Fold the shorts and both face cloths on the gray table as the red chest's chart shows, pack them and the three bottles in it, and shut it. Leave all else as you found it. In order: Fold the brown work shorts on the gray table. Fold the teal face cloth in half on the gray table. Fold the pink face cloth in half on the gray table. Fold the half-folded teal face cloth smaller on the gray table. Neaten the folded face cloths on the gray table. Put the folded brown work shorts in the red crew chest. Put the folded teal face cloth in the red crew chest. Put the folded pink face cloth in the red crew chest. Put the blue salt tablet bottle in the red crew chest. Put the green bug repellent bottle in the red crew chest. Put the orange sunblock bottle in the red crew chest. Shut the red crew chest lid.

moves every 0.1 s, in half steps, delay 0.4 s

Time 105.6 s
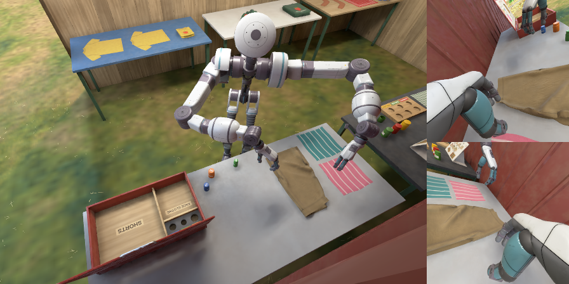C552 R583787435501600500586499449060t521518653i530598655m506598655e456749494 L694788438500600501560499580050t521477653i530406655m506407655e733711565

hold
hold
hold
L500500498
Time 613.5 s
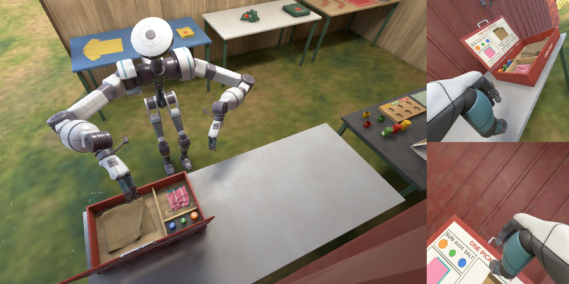C552 R420705342529581449549441435039t521529653i530588655m506588654e303719448 L499794475497598481515519597044t522474653i530410655m506410655e562770608

R519490430496514494500
R519496432498512496500
R517502436
R517508440e551492490
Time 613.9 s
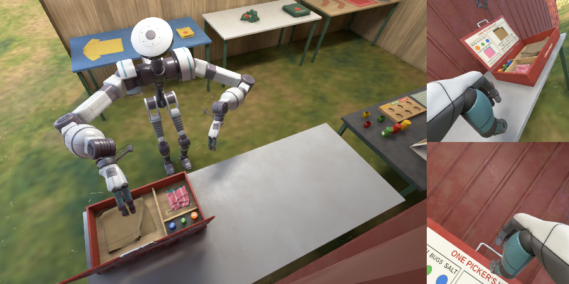C552 R423700329528578444538438432039t521529653i530588655m506588654e313717444 L499794475497598481515520597044t522474653i530410655m506410655e562770608

R516516445
R516520451
R515528459
R514528469
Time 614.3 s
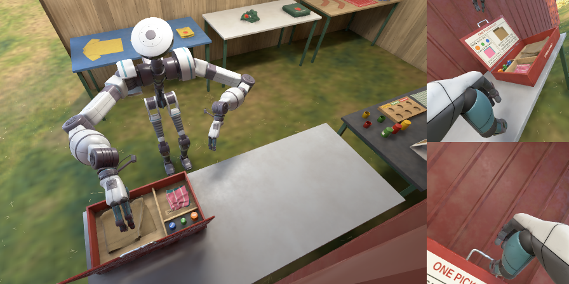C552 R427699314527577442532436430039t521528653i530588655m506588654e328716440 L499794475497598481515520597044t522474653i530410655m506410655e562770608

R507520481
hold
hold
R500498502
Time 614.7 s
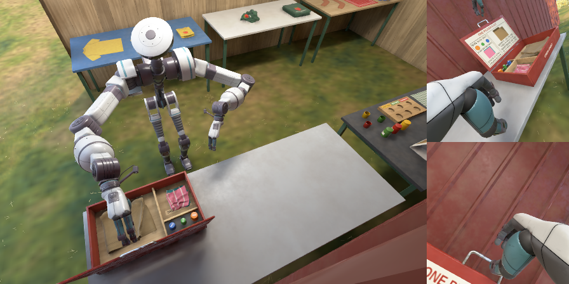C552 R430704305527577442532436430039t521528653i530588655m506588654e337716438 L499794475497598481515520597044t522474653i530410655m506410655e562770608

hold
hold
R502502498
hold
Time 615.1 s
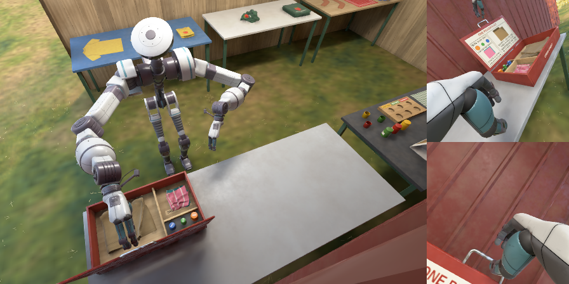C552 R430705304526577442532436430039t521528653i530588655m506588654e338717438 L499794475497598481515520597044t522474653i530410655m506410655e562770608

R502500500
hold
hold
hold
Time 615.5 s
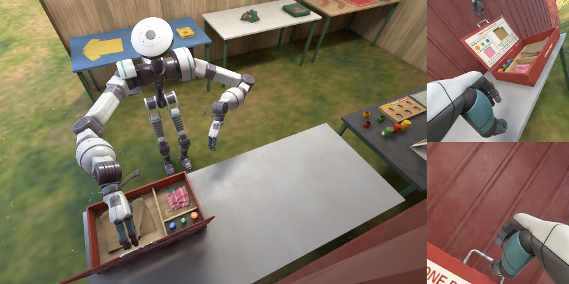C552 R431705304526577442532436430039t521528653i530588655m506588654e338717438 L499794475497598481515520597044t522474653i530410655m506410655e562770608

R500502498
R502506496
R502510494
R504510494
R504510494
R504510494
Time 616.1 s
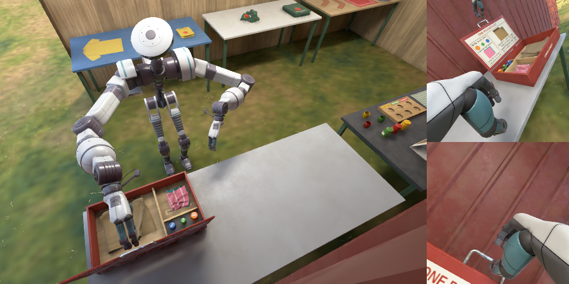C552 R431705304526577442532436430039t521528653i530588655m506588654e339717438 L499794475497598481515520597044t522474653i530410655m506410655e562770608

R501510492
R501508492
R502510494
R504510494
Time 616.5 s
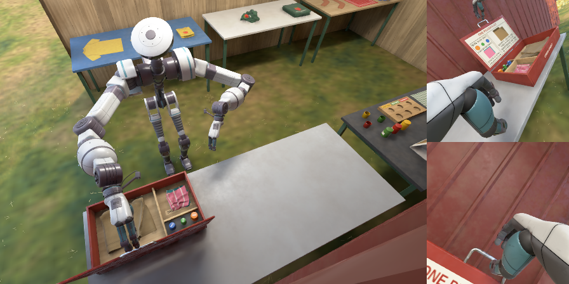C552 R431707303526577442532436430039t521528653i530588655m506588654e340717438 L499794475497598481515520597044t522474653i530410655m506410655e562770608

R504510494498500500500
R504510494
R503512492
R503510492
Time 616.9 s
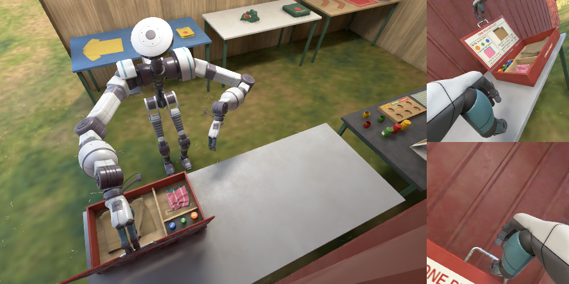C552 R432709301526577442532436430039t521528653i530588655m506588654e341718437 L499794475497598481515520597044t522474653i530410655m506410655e562770608

R504510494
R504510494
R502508494
R502508494
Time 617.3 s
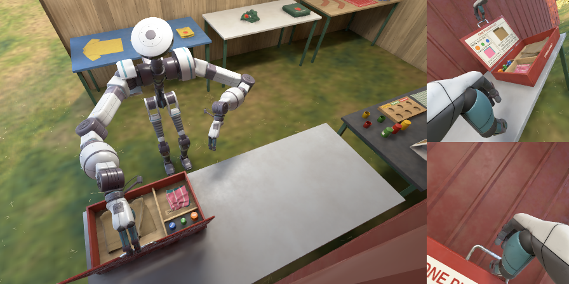C552 R433711299526576441532435431039t521528653i530588655m506588654e343719437 L499794475497598481515520597044t522474653i530410655m506410655e562770608

R501508492
R503510492
R504510494
R504510494
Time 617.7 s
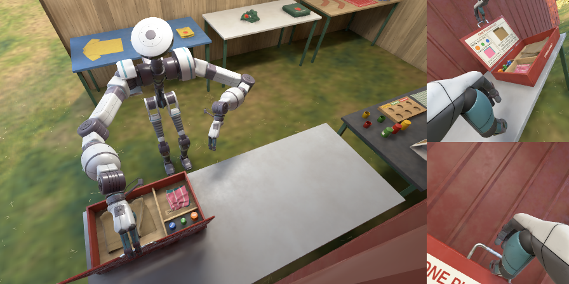C552 R433713298526576441532435431039t521528653i530588655m506588654e344720437 L499794475497598481515520597044t522474653i530410655m506410655e562770608

R504510494
R504508494
Rt500499500
hold
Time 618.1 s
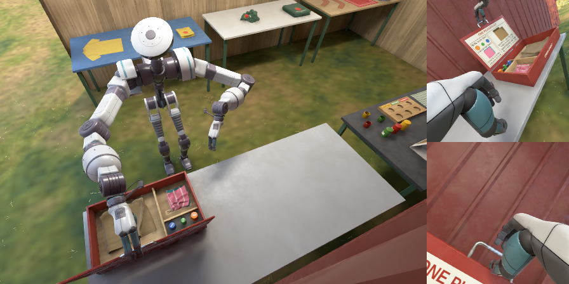C552 R434715297527576441532435431039t521528653i530588655m506588654e346720437 L499794475497598481515520597044t522474653i530410655m506410655e562770608

hold
Rt500501501i500496500m500497500
Rt500500501i500498500m500499500
Rt501506499i500495499m500498499
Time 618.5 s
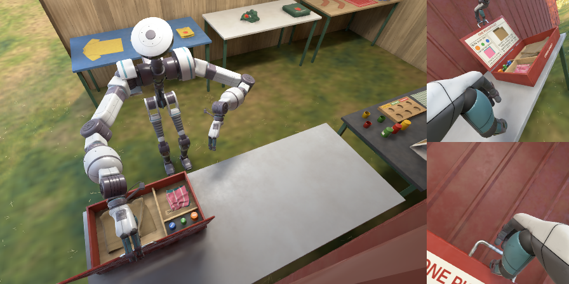C552 R434716296526576441532435431038t521530653i530588655m506588654e348720437 L499794475497598481515520597044t522474653i530410655m506410655e562770608

Rt501513497i500491498m500495499
hold
Rt501514497i500491498m500494499
Rt499493502i500503501m500501501
Rt499493503i500503502m500499501
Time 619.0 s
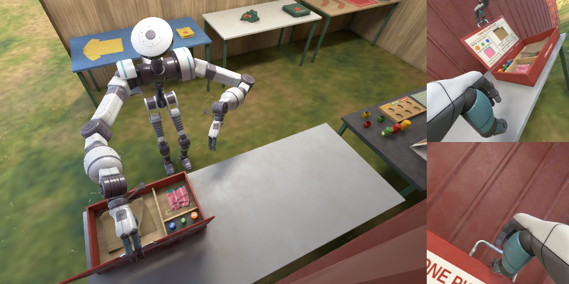C552 R434716296526576441532435431028t522535652i530582654m506585654e348721437 L499794475497598481515520597044t522474653i530410655m506410655e562770608

Rt499495502i500502501m500500501
Rt500497501i500502501m500500501
Rt500502500i500498500m500498500
Rt500503500i500496500m500495500
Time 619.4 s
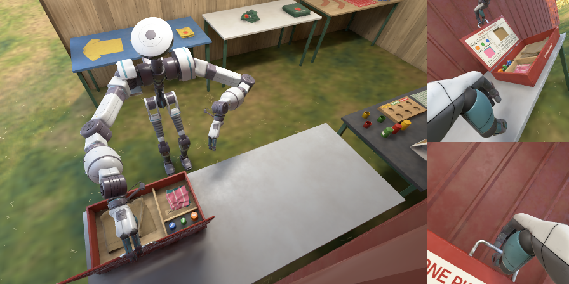C552 R434716296526576441532435431018t522541652i530578653m506582654e348721437 L499794475497598481515520597044t522474653i530410655m506410655e562770608

hold
Ri500499500m500499500
Rt500507498i500496499m500499499
Rt499500500i500500501m500498500
Rt500502500i500498500m500498500
Rt500496501i500501500m500501500
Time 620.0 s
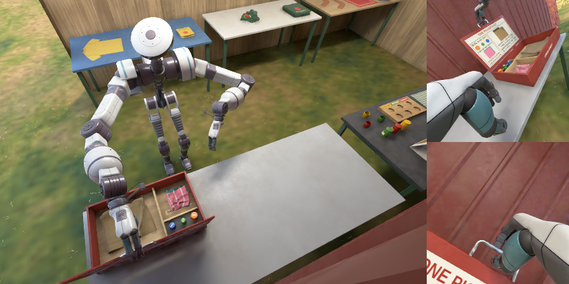C552 R434716296526576441532435431015t522540653i530575654m506577654e347721437 L499794475497598481515520597044t522474653i530410655m506410655e562770608

Rt500501501i500497500m500498500
Rt500503500i500496500m500496500
Rt500504500
Rt500505500i500495500m500495500
Ri500496500m500495500
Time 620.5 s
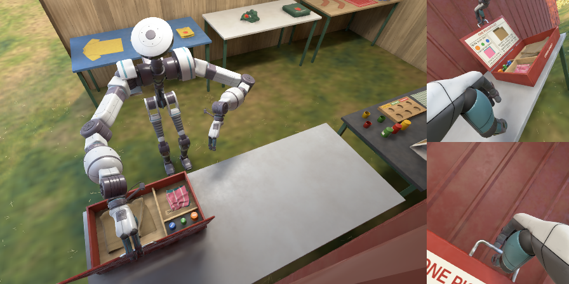C552 R434716296526576441532435431013t521542653i530574654m506576654e347721437 L499794475497598481515520597044t522474653i530410655m506410655e562770608

Rt500504500i500495500
Rt500499500i500496500m500495500
Rt500504499i500498499m500499500
Rt501511496i500495497m500498498
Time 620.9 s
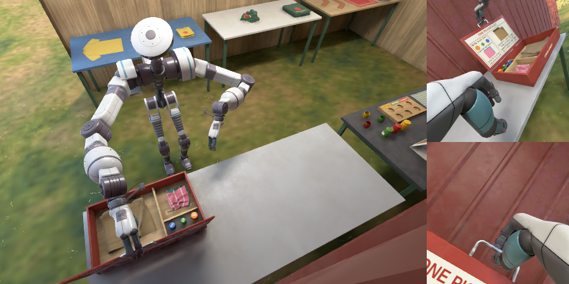C552 R434716296526576441532435431003t522546653i530569655m506571654e347721437 L499794475497598481515520597044t522474653i530410655m506410655e562770608

Rt502518494i500491496m500497498
Rt502518494i500490496m500497498
hold
Ri499490496m500498499
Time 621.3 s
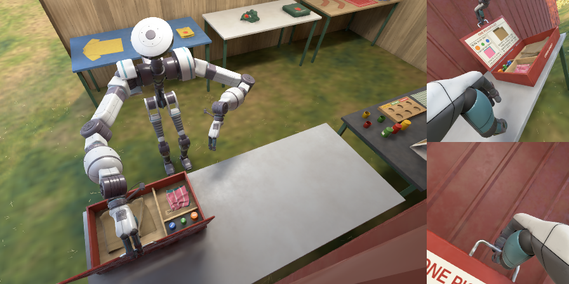C552 R434716296526576441532435431000t522547653i530565654m506566654e347721437 L499794475497598481515520597044t522474653i530410655m506410655e562770608

R498494504t502522491i498486494m501496498e492492501
R495492512t503529486i498481491m501494497
R490488525500500498500t504529486
R487486533i498480491
R485482539498500498500t504527488i493482492
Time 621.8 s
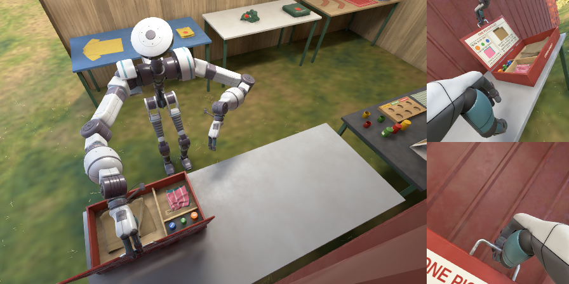C552 R434717296526576441532435431000t522551652i530564654m506563652e347721437 L499794475497598481515520597044t522474653i530410655m506410655e562770608

R483482543i493482491
R481484546498498498500
R482486548496498498500
R480488552e441506513
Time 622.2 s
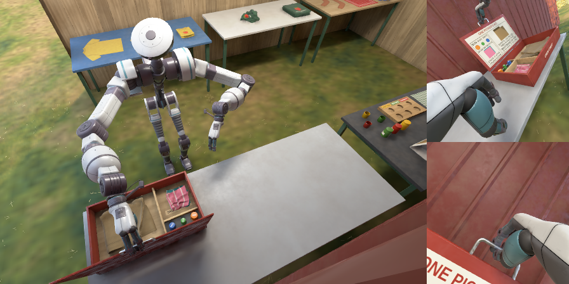C552 R432716300527576441531435430000t522553651i534563654m507561651e339722438 L499794475497598481515520597044t522474653i530410655m506410655e562770608

R478484556498498500500t505528487i493482491m500496498
R476486558498498500500
R475488560498498498500
R471490562498498498500
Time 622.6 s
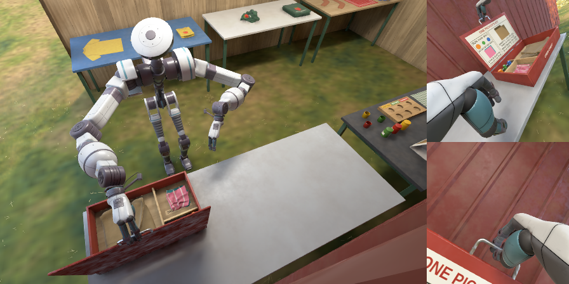C552 R428714308527574438529433432000t522553652i535562653m507561651e327725440 L499794475497598481515520597044t522474653i530410655m506410655e562770608

R471492566496498500500t507528487e438510523
R469496569496498500500e438508525
R469500569498500498500e438510527
R469502569498500498500e440512529
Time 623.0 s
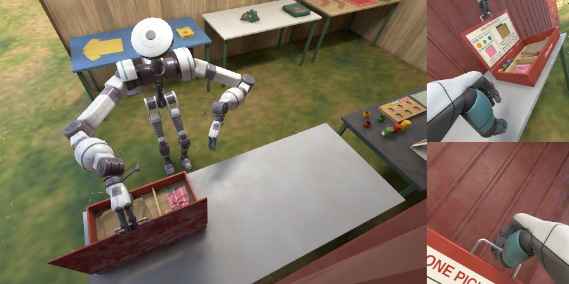C552 R424714318528573437529431433000t521553652i532562653m506561651e318728442 L499794475497598481515520597044t522474653i530410655m506410655e562770608

R469508571498498498500i497481490e440512531
R467510571498498498500t508528487e437510535
R468514573498500498500e441512535
R468518573496500500500t505528487i499481491e441512537
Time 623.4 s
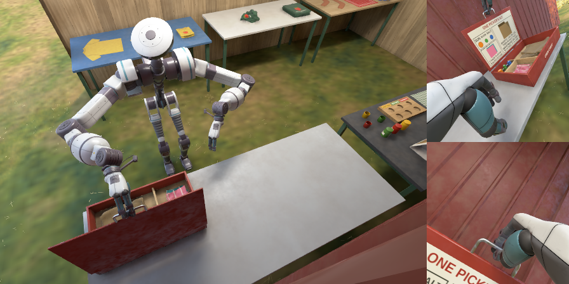C552 R419714330529570435529429436000t521553652i532562653m506561651e305731447 L499794475497598481515520597044t522474653i530410655m506410655e562770608

R467524571496500500500i500481491e439510541
R467528571498498498500e441510543
R467530571498498498500i497480490e441506545
R467536571498500498500
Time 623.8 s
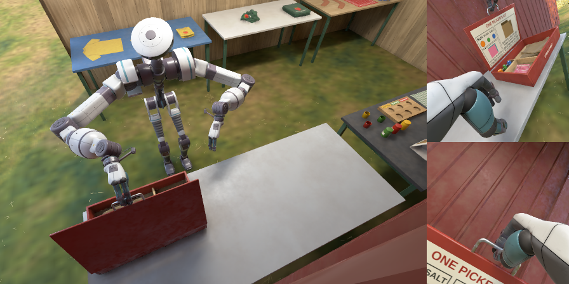C552 R413717344531568433527427438000t520553652i529563653m506561651e293734454 L499794475497598481515520597044t522474653i530410655m506410655e562770608

R467540569496500498500
R469542569
R469544567496500500500
R471548564496500498500
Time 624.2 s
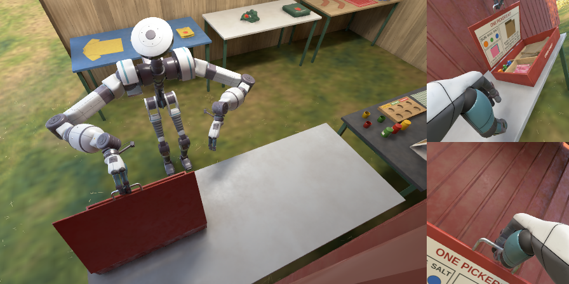C552 R405723360532565431527424441000t520553651i531563653m506561651e278737465 L499794475497598481515520597044t522474653i530410655m506410655e562770608

R471552562
R473554560498498498500
R474556556496500498500
R474558554496500498500
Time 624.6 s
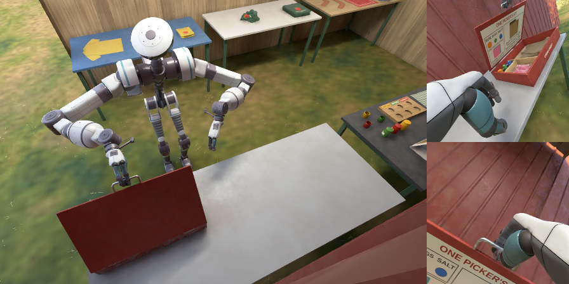C552 R399732374532562429525422443000t520554651i531563653m506561651e268738475 L499794475497598481515520597044t522474653i530410655m506410655e562770608

R476560552496500500500
R476560550498500500500
R477562546498500498500
R479562544496500498500
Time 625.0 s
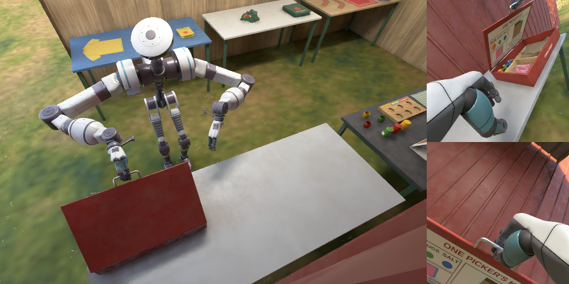C552 R394742384533560427524420445000t520554651i531562653m506561651e262738482 L499794475497598481515520597044t522474653i530410655m506410655e562770608

R481564540496500498500
R483564537
R483564535498498498500
R484564531496500498500
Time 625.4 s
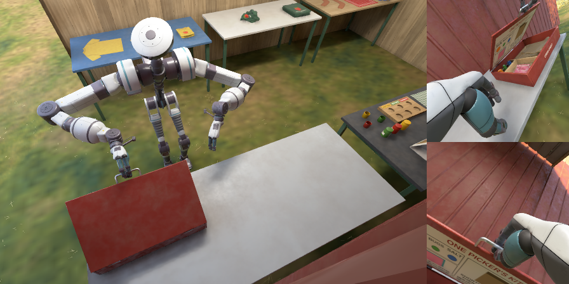C552 R389756396534557425523418448000t520554651i531562653m506561651e255736491 L499794475497598481515520597044t522474653i530410655m506410655e562770608

R486564529
R488562525498500500500e502504500
R490560523496500500500e502508498
R490556521496500498500
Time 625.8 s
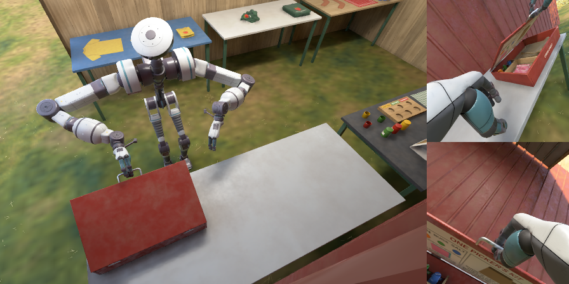C552 R386769403535554424522416451000t520554651i531562653m506561651e253737494 L499794475497598481515520597044t522474653i530410655m506410655e562770608

R491558519498500498500
R491552515
R493552515498500500500
R495550512498500500500
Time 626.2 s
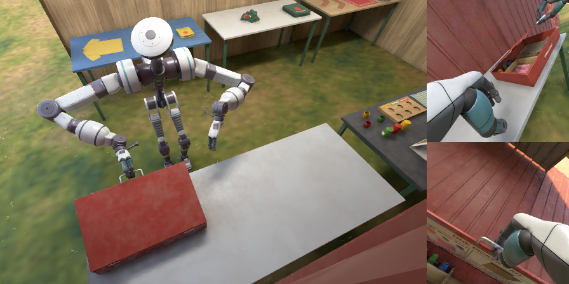C552 R384780408535552422521414453000t520554651i531562653m506561651e254738494 L499794475497598481515520597044t522474653i530410655m506410655e562770608

R495548510498500498500
R497542508
R497540508498500500500i498482491
R498536506498500500500
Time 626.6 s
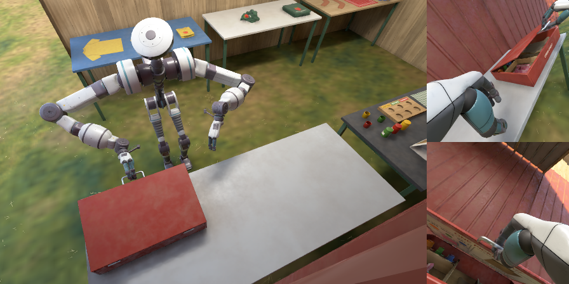C552 R382793411536550421520413455000t520554651i531562653m506561651e255744494 L499794475497598481515520597044t522474653i530410655m506410655e562770608

R496534504
R498526502
R498514502500500500500
hold
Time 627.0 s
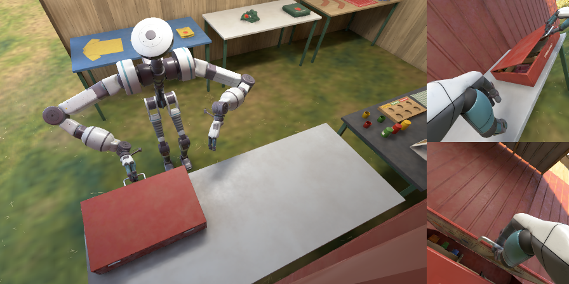C552 R381802413536548420520412456000t519554651i529563653m506561651e256749493 L499794475497598481515520597044t522474653i530410655m506410655e562770608

hold
hold
R500500500
R500504500498498500500t506523490i501485493m500497499
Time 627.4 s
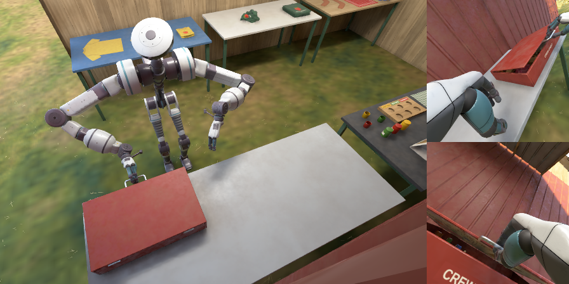C552 R381807413536548420519412457000t518554651i528563653m506561651e257751493 L499794475497598481515520597044t522474653i530410655m506410655e562770608

R498508500t505516493i502489495m499500500
R498510500t504508496i502494498m499503501
R498508500t502500499i502499500m499505502
R500508502t501496500i501503501m500506503
R500508502
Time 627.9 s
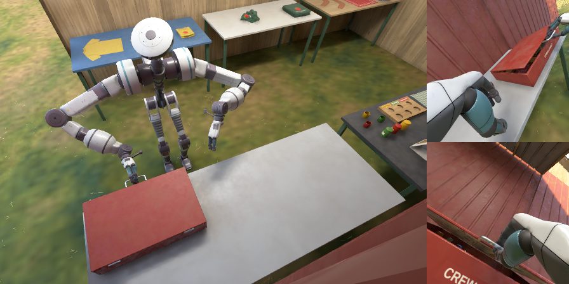C552 R381808413537547420520412458000t519554651i529563653m506562652e257752493 L499794475497598481515520597044t522474653i530410655m506410655e562770608

R498508502t502508497i500497499m500499500
R498508502500500498500t503523491i499487494m501493497
R500508504t505533486i498481491m501490495
R500508504t504529487i498484492m501492496
